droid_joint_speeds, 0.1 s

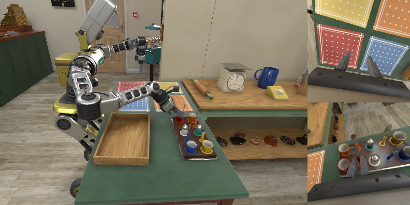R joints 68 70 -71 110 -132 56 49, 555 -334 102, 74 -1 -67, -1 -100 1, 10. L joints 97 48 -77 119 103 -103 73, 360 170 172, 0 0 -100, 0 -100 0, 50. Torso joints 285. Base. Camera 335 -1041 543, 10 88 -46, 100 -8 4

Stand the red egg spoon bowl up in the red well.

[-0.03, -0.02, -0.02, -0.04, -0.03, -0.04, 0.01, 0.94, 0.00, 0.00, 0.00, 0.00, 0.00, 0.00, 0.00, 0.55, 0.000, 0.000, 0.000, 0.00]
